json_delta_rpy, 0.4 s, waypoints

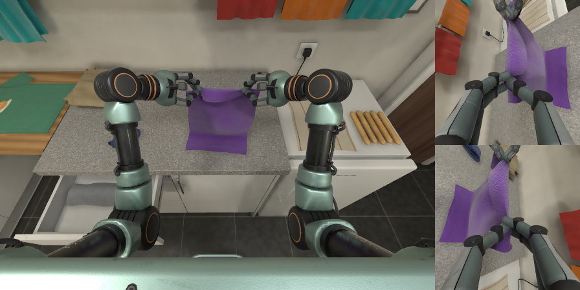R 591 -93 431, 60 58 -55, 67 0 74, 0, tips 0 -4 145, 12 -1 145, -12 10 147. L 591 67 433, 59 -61 -53, -67 1 -74, 0, tips 0 7 145, 12 -3 146, -12 -6 147. Base. Head 0 56. Camera 125 0 829, 56 0 -83, 0 -100 0

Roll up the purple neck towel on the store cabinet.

{"right": {"position": {"x": 31.5, "y": -0.1, "z": -35.6}, "rotation": {"roll": -1.3, "pitch": -1.2, "yaw": -1.1}, "thumb": {"thumb_x": 0.0, "thumb_y": 13.6, "thumb_z": -7.0}, "index": {"index_x": 0.0, "index_y": -7.1, "index_z": -3.7}, "middle": {"middle_x": 0.0, "middle_y": -13.5, "middle_z": -6.2}}, "left": {"position": {"x": 31.6, "y": -0.1, "z": -36.4}, "rotation": {"roll": 1.3, "pitch": -1.2, "yaw": 1.6}, "thumb": {"thumb_x": 0.0, "thumb_y": -15.0, "thumb_z": -7.9}, "index": {"index_x": 0.0, "index_y": 9.4, "index_z": -4.9}, "middle": {"middle_x": 0.0, "middle_y": 13.1, "middle_z": -6.1}}}
